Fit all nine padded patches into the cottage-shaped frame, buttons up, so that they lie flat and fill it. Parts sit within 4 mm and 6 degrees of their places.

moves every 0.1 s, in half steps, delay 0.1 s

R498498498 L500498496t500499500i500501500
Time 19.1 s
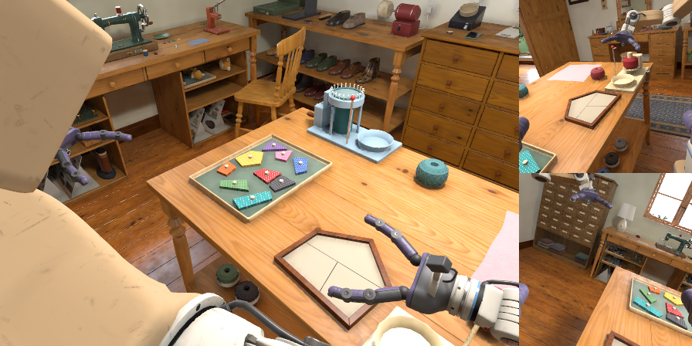C535 R538616352419507558554472579126t500426646i500574647e566602262 L415603412593518468466511407126t500575646i500426647e324588381

Lt500488500i500512500
L502498496i500512500
R500496496 Lt500489500i500511500
Lt500493500i500511500
Lt500494500i500511500
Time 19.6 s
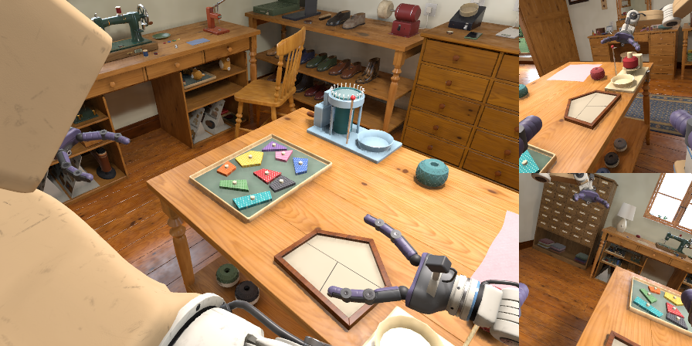C535 R538616352419507558554472579126t500426646i500574647e566602262 L415603412593518468466511407108t500563646i500438647e324589381

Lt500495500i500511500
Lt500494500i500511500
Lt500493500i500511500
L500496496t500492500i500511500
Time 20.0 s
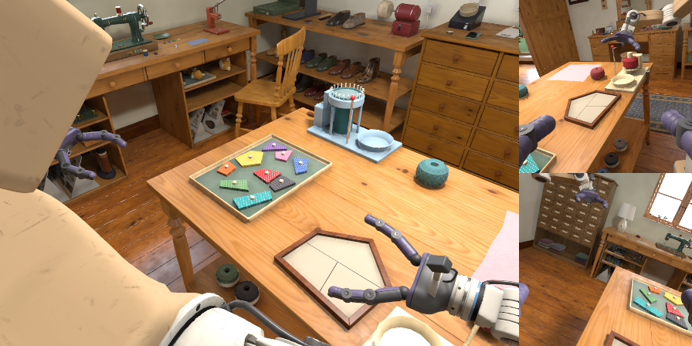C535 R538616352419507558554472579126t500426646i500574647e566602262 L415603412593518468466511407088t500555646i500450647e324589381

L499494494t500492500i500511500
Lt500492500i500512500
Lt500492500i500512500
L498498496t500492500i500512500
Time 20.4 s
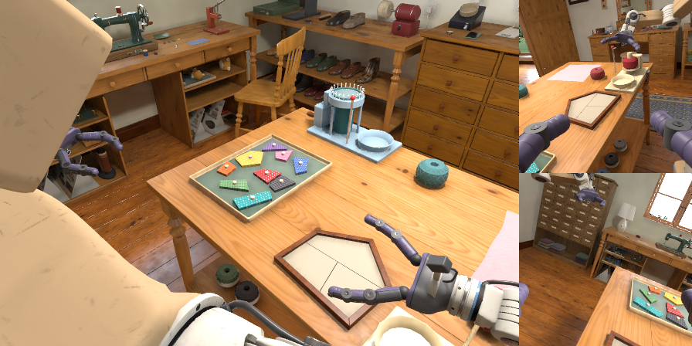C535 R538616352419507558554472579126t500426646i500574647e566602262 L415602412593518468466511407066t500546646i500463647e324589381

Lt500490500i500513500
Lt500488500i500511500
R498490498e500494504 L500488496t500488500i500506500e504496502
R498474498e499480506 L500474496t500487500i500504500e506486503
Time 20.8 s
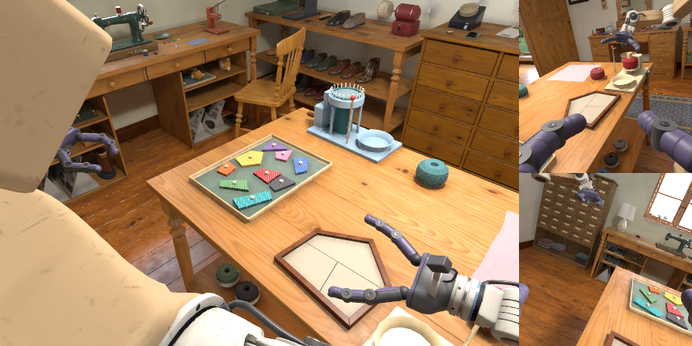C535 R538616352419507558554472579126t500426646i500574647e566602262 L415602411593518468466511407040t500534647i500478647e323589381

R500458498e499466506 L500458496t500497499i500505499e508472503
R500446496e499458506 L500446496t500491497i500516494e509464505
R498444496e498458504 L500444496t500496499i500504499e507462505
R498448498e500458504 L498448498t500489498i500511496e507462505
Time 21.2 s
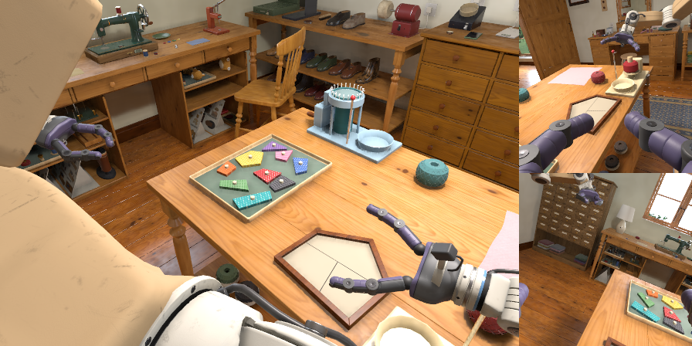C535 R538609352419507558554472579126t500426646i500574647e566596262 L415595411593518468466511407022t500524646i500485646e324584381

R498458498e501462506 L498458498t500499502i500491503e506466503
R500460498e499462506 L500462496t500501501i500492502e506468503
R500464498e499462506 L500464496e506466503
R498474498e499468508 L500474496e506472503
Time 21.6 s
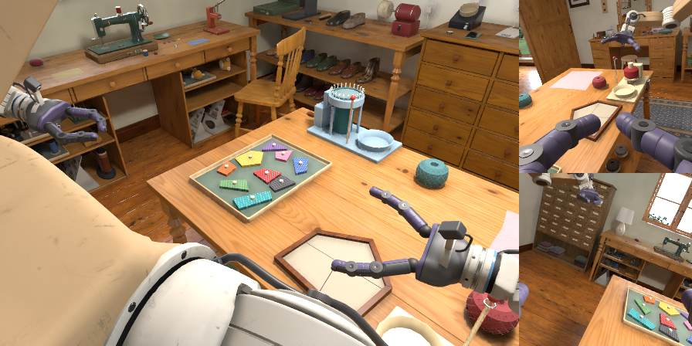C535 R538600352419507558554472579126t500426646i500574647e565587263 L415585411593518468466511407016t500518646i500486646e325576382

Le506490503
hold
hold
R500496496
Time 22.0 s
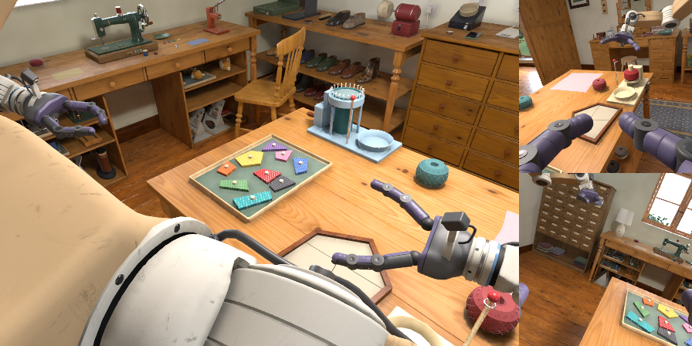C535 R538597352419507558554472579126t500426646i500574647e565583263 L415583411593518468466511407021t500519646i500482646e326573382

hold
B500501498
B501503493
B501506486
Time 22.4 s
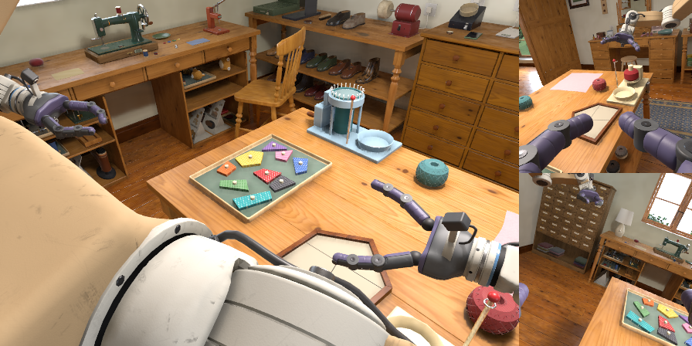C535 R538597351419507558554472579126t500426646i500574647e565583263 L415583411593518468466511407021t500519646i500482646e326573382

B502509479
B503512470
L496498498 B504515463
B505519456
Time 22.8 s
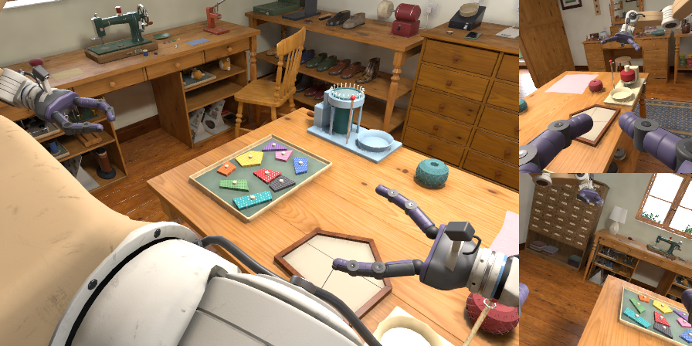C535 R538597348422507563559472576126t500426646i500574647e560583258 L419583415591518463460511409021t500519646i500482646e329573391

B505522449
B506524442
B507526437
B508529431
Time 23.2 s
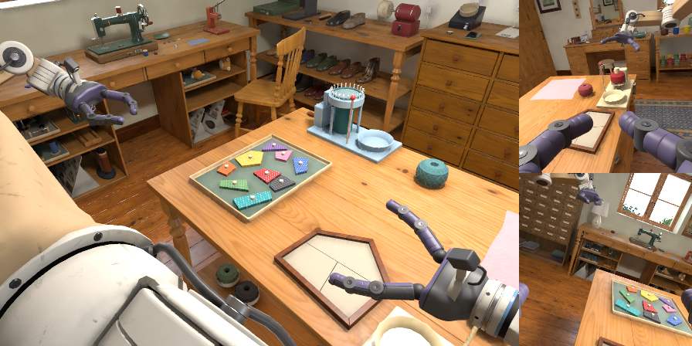C535 R537597339432507573569472567126t500426646i500574647e546583247 L429583422585518450448511416021t500519646i500482646e336573412

B508530427
B509532421
B510532421
B510535417
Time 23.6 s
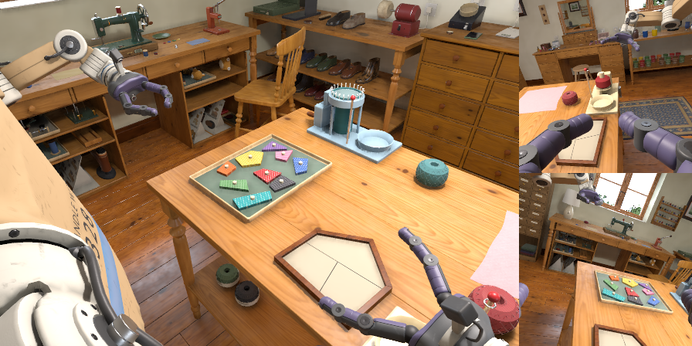C535 R534597326449507586581472551126t500426646i500574647e524583234 L446583431572518433431511429021t500519646i500482646e353573440

B510535415
B510535415
B510536414
B510536413
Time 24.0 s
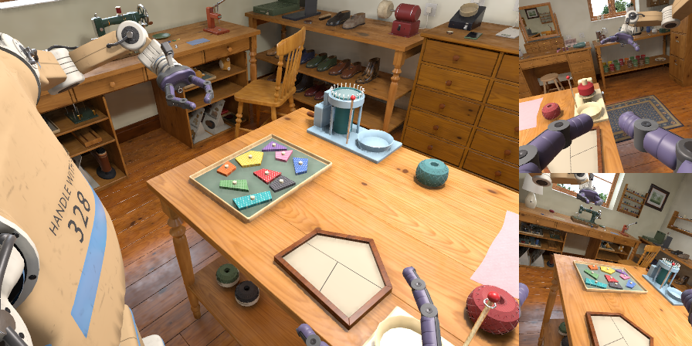C535 R527597313472507596591472529126t500426646i500574647e495583226 L468583436554518418416511448021t500519646i500482646e379573467

B511535415
B511535414
B510534418
B509533420
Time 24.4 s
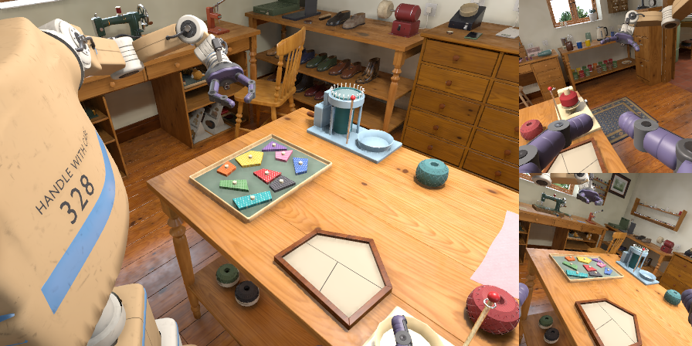C535 R517597301496507600596472506126t500426646i500574647e464583226 L490583435531518407405511470021t500519646i500482646e413573487

B508531425
B508529429
B508528433
B507525439
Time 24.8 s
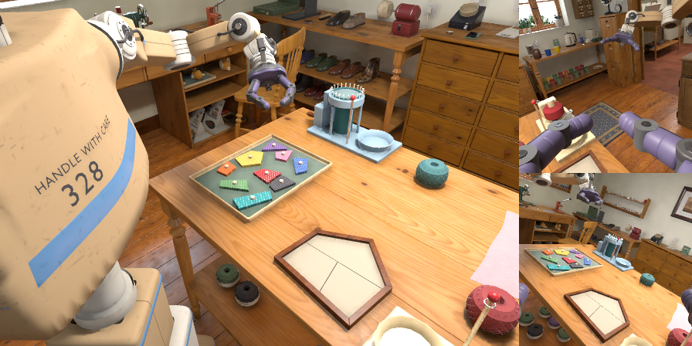C535 R506597293519507598595472484126t500426646i500574647e437583231 L509583430510518402401511492021t500519646i500482646e445573498

B506523444
B505520452
B504517459
B504515465
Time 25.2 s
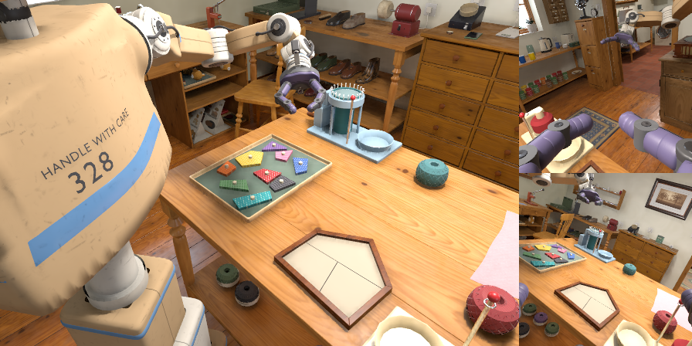C535 R497597289534507594591472469126t500426646i500574647e419583239 L522583423494518402401511508021t500519646i500482646e470573501

B503511473
B502508480
B501505489
hold
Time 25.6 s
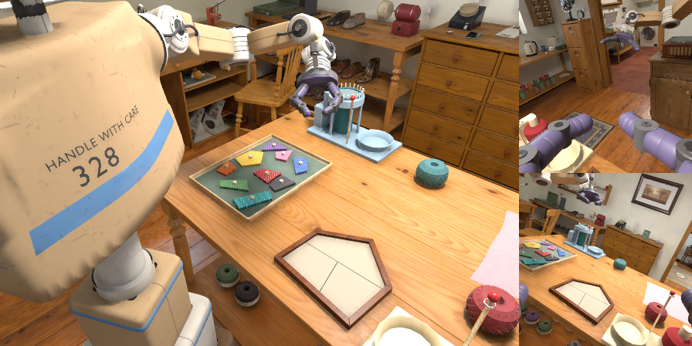C535 R492597288542507590588472461126t500426646i500574647e410583244 L529583419485518403402511517021t500519646i500482646e483573501

hold
hold
hold
hold
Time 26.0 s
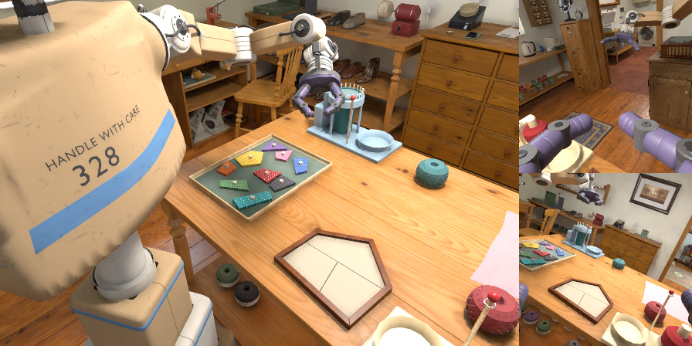C535 R491597287543507590587472461126t500426646i500574647e409583245 L529583419485518403402511517021t500519646i500482646e484573501

hold
hold
L500494498496498502500
L505490493491498505500
L511486491483496510500
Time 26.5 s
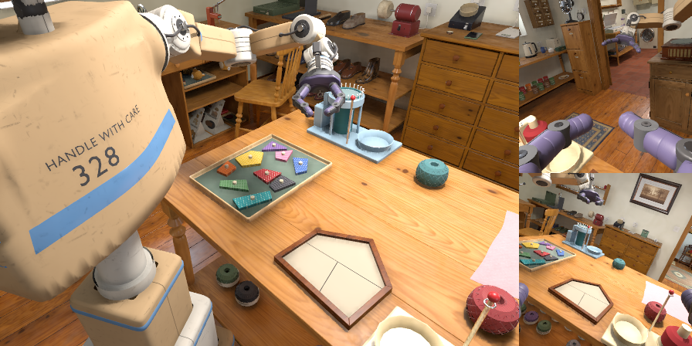C535 R491597287543507590588472461126t500426646i500574647e409583245 L529582418485516402402510516021t500519646i500482646e484573501

L517482490478494515500
L523480489472492517500
L529478489464492522500
L533478490457492527500
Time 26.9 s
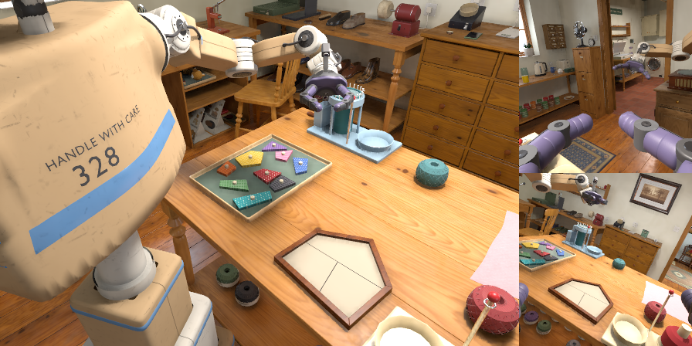C535 R492597287543507590588472461126t500426646i500574647e409583245 L534578416489498401401502511021t500519646i500482646e485580497

L540480495453490530500e497558458
L543488503449490532500e490560451
L546498511444490537500e487568441
L548508519436488540500e484574427
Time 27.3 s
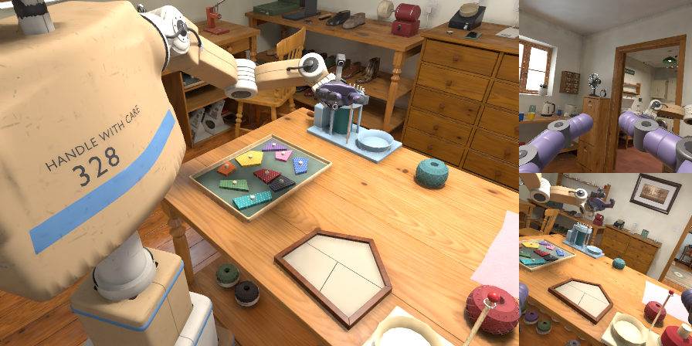C535 R492597287543507590587472461126t500426646i500574647e409583245 L543574416499462407402483508021t500519646i500482646e485591489

L554518534432482536500e479574418
L568518565424464523500e477568408
L575520610424432501500e479558406
L566528653432398484500e483548403
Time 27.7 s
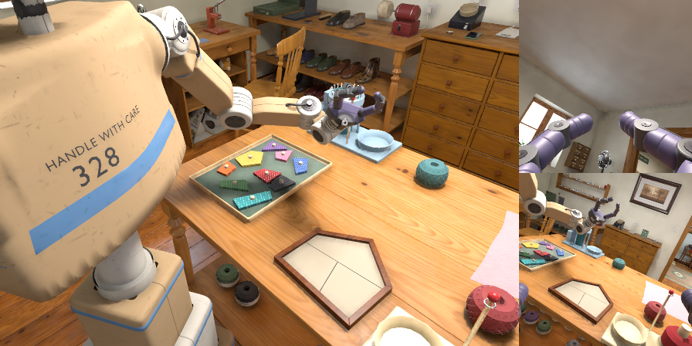C535 R491597287543507590587472461126t500426646i500574647e409583245 L557577427524424440405468503021t500519646i500482646e481606473

L536548669450378482500e490536409
L499576663460368488500e491528408
L463608637470362499500e491520402
L433630596481360514500e493514400
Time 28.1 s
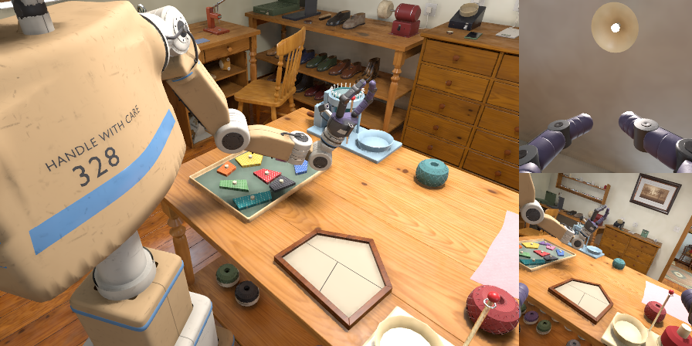C535 R492597287543507590587472461126t500426646i500574647e409583245 L563589462540409498428470438021t500519646i500482646e479613456

L418626558491364527500e499504401
L422580543498362534500e518490411
L443500567501350530500e552468428
L453422614495334525500e589444450
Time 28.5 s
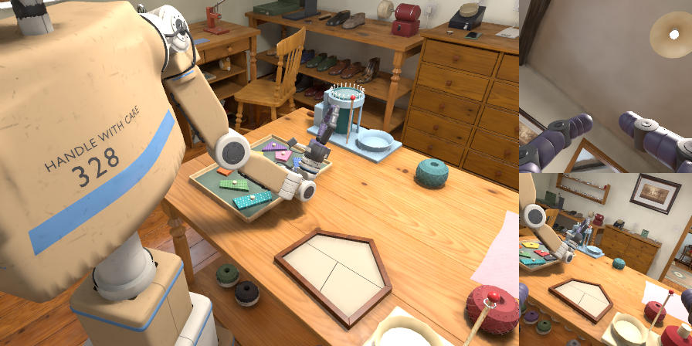C535 R491597287543507590587472461126t500426646i500574647e409584245 L548610475537416541516463409021t500520646i500482646e478615438

L434388644478326523500e609424465
L393408639453328526500e608410474
L351468622419340531500e594410479
L340544597398378522500
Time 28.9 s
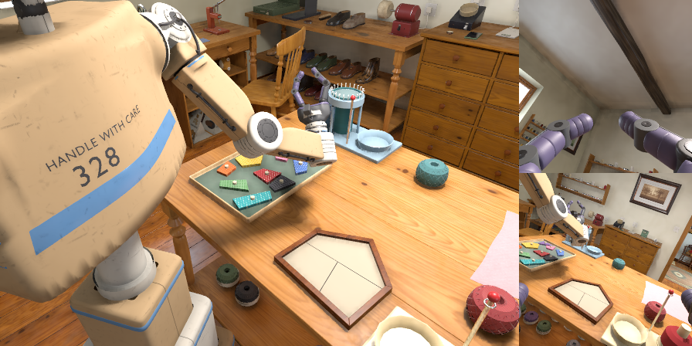C535 R492597287543507590588472461126t500426646i500574647e409583245 L530593502482431570594467491021t500520646i500482646e496602430

L358594575402424503500
L390614557420458487500
L414614544433474479500
L429610532439480477500
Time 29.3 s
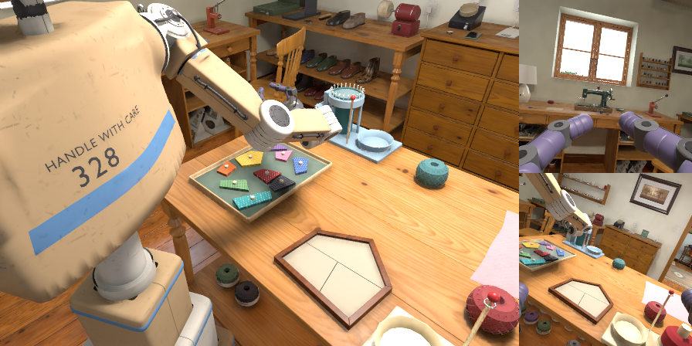C535 R491597287543507590587472461126t500426646i500574647e409583245 L503613517446479581584485552021t500520646i500482646e503595429

L440602521443486476500
L451594510447488476500e493510507
L464582500455492475500e493510509
L471576497459492475500e493508507
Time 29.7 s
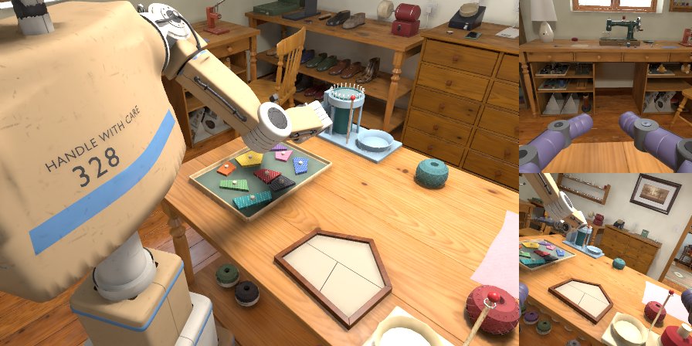C535 R491597287543507590588472461126t500426646i500574647e409583245 L491635520438519576577495564021t500520646i500482646e501597430

L479566492463494476500e496506504
L485556492467496480500e496506504
L491546491474498481500e494504503
L493538491478498484500e496504504
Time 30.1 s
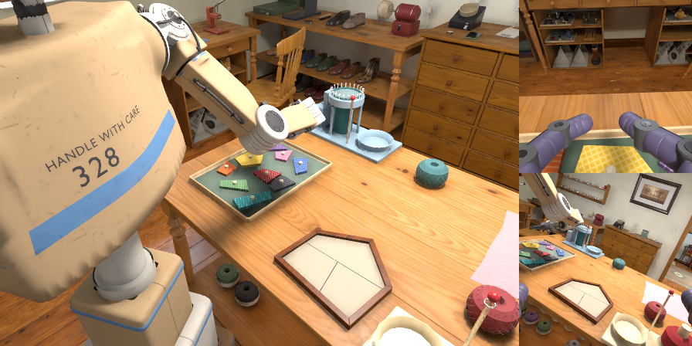C535 R491597287543507590588472461126t500426646i500574647e409583245 L488650517441546566574499567021t500520646i500482646e499599431

L497528492483498488500e498502502
L497522494487500489500e498502502
L498514496491500491500e498500500
L498506498
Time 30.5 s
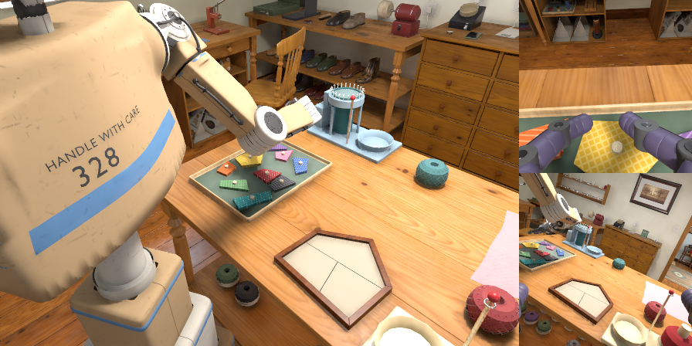C535 R491597287543507590588472461126t500426646i500574647e409583245 L487656515445558560574500568021t500520646i500482646e499600431

hold
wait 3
L500498502
L500500502
L500500502
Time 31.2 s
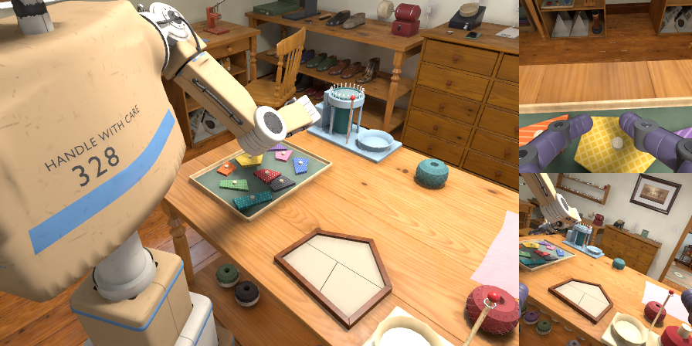C535 R491597287543507590587472461126t500426646i500574647e409583245 L487656515446560559573500568021t500520646i500482646e498600431

hold
hold
L500504504
L501510506
L503524510e512492513
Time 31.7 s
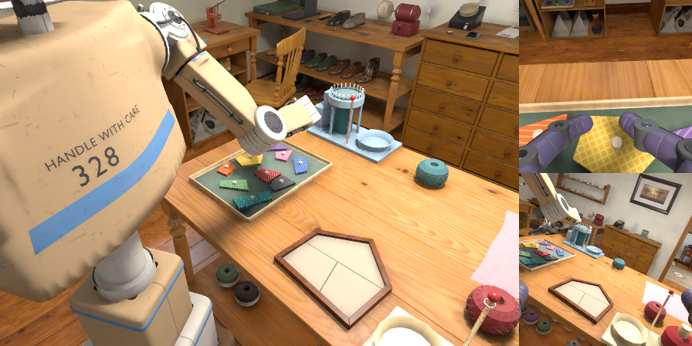C535 R491597287543507590587472461126t500426646i500574647e409583245 L488657515445559559573500568021t500520646i500482646e499600432

L504534514
L505542511498500498500
L503540508
L501530506
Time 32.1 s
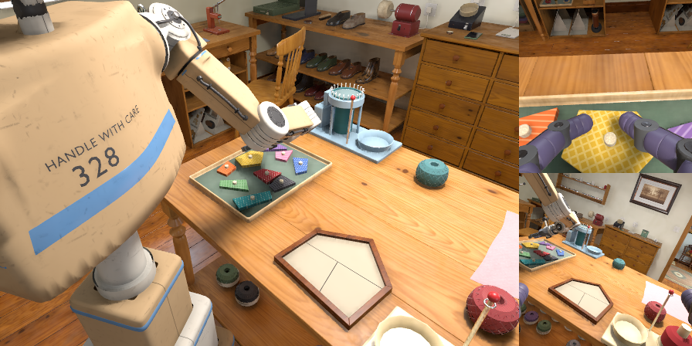C535 R491597287543507590588472461126t500426646i500574647e409583245 L489664517445560559573500568021t500520646i500482646e500599436

L498518504
L498506500
hold
hold
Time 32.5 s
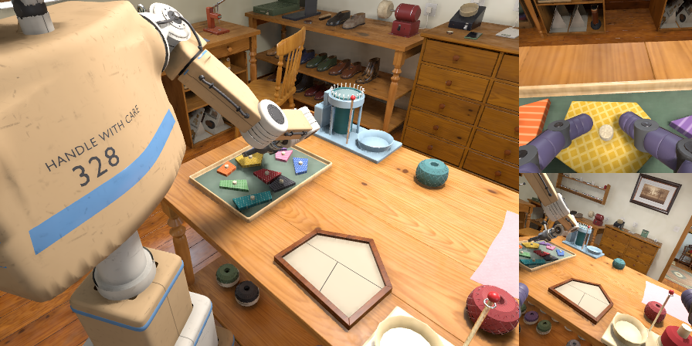C535 R491597287543507590588472461126t500426646i500574647e409583245 L489669518446560559573500568021t500520646i500482646e500600439

hold
L498500502
L498504502
L498508502
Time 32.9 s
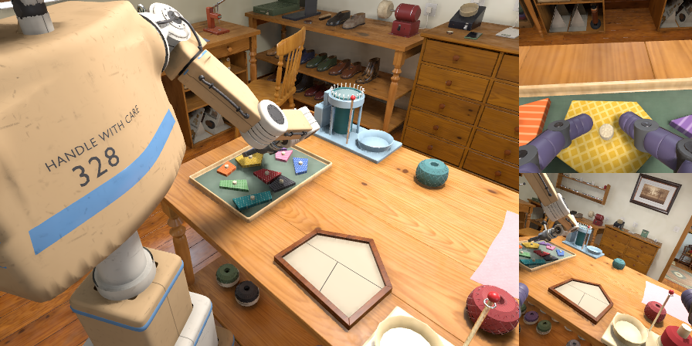C535 R491597287543507590588472461126t500426646i500574647e409583245 L489669518446560559573500568021t500520646i500482646e500600439

L498510502
L498510502
L496508502
L498506502
